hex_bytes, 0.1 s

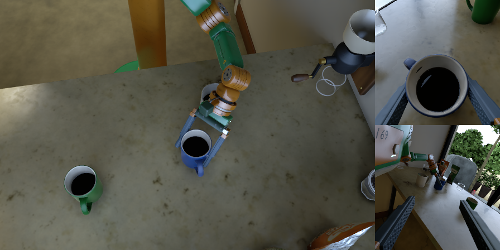R -425 694 718, 83 13 -55, -51 -25 -83, 80. L 39 873 328, -42 71 -56, -80 0 60, 78. Camera 942, 3 91 42, 100 -3 0

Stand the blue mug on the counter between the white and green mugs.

8037FA7FE80080080000083E8087BE80080080026B
